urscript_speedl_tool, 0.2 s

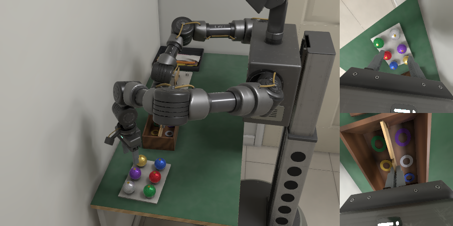R -74 1059 1291, 0 100 1, 99 0 -15, 3. L -181 943 972, 0 100 0, -58 0 81, 63. Base. Camera 1120, -2 61 79, 100 4 0

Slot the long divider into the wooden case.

speedl(in_tool([-0.001, -0.001, 0.025, 0.00, 0.00, 0.00]), a=5) # right
rq_move(255) # right
speedl(in_tool([0.000, 0.000, 0.000, 0.00, 0.00, 0.00]), a=5) # left
rq_move(109) # left
set_base([0.000, 0.000, 0.00])
